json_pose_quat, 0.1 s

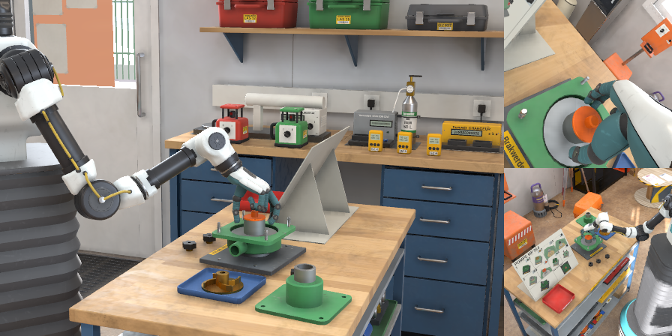R 511 -373 106, 0 0 -100, 86 -50 0, 71, tips 15 4 124, 24 90 125, 6 90 125, -10 41 66, -22 39 60. Base. Camera -380 -1958 615, 48 86 -20, 87 -49 1
{"arm": {"position": [0.511, -0.373, 0.106], "rotation": [0.000, -0.867, -0.499, 0.000], "gripper": 0.071, "thumb": [0.015, 0.004, 0.124], "index": [0.024, 0.090, 0.125], "middle": [0.006, 0.090, 0.125], "ring": [-0.010, 0.041, 0.066], "little": [-0.022, 0.039, 0.060]}, "base": [0.000, 0.000, 0.000]}

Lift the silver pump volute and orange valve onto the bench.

{"arm": {"position": [0.510, -0.372, 0.101], "little": [-0.021, 0.039, 0.060]}}
